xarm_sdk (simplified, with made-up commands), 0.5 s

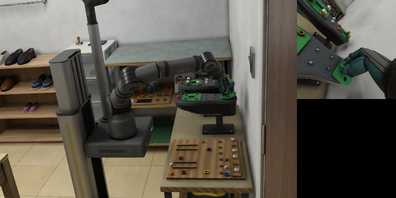R 544 32 190, 18 0 -98, 41 91 7, 8, tips 13 29 104, 18 50 105, 3 50 105. Base. Camera 515 -1448 790, -20 90 -38, 98 17 -11
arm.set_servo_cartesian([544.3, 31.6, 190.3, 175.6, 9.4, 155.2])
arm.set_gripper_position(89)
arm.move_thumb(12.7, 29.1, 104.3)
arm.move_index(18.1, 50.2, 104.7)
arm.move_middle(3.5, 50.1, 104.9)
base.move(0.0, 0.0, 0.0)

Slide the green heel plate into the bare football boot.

arm.set_servo_cartesian([543.8, 32.2, 198.3, 177.1, 7.3, 161.5])
arm.set_gripper_position(0)
arm.move_thumb(12.8, 34.4, 103.0)
arm.move_index(17.9, 47.3, 103.7)
arm.move_middle(3.6, 47.4, 103.9)
base.move(0.0, 0.1, 0.0)
